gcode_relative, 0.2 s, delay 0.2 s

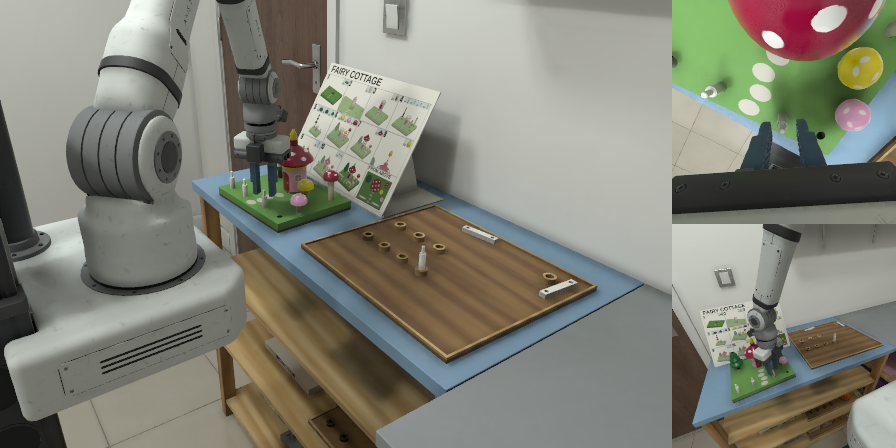R 419 309 868, 1 1 -100, 59 -81 0, 26. Base. Camera -125 -709 1342, 53 73 -44, 81 -58 1

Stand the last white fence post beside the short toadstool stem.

G91 G1 X11.7 Y-43.6 Z8.1 A0.1 B0.0 C-3.9 S26.3
